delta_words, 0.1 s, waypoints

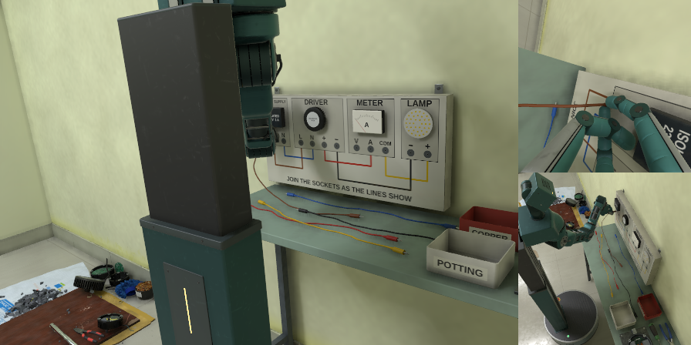R -9 317 1576, 27 68 69, 69 -63 36, 17, tips 0 29 106, 9 5 154, -9 5 154. Base. Camera 1357, -2 26 96, 100 9 0

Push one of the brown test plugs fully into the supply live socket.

R right 1 away 3 tipnear 7 tipright 7 open 1t500500500i480488487m518490489 B500500500
